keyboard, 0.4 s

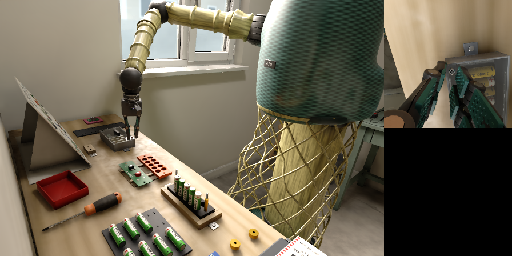R -231 425 954, -1 100 0, -97 -1 -25, 17. Base. Camera 484, 2 38 93, 100 -6 0

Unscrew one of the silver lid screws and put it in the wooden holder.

> d1 w1 e4
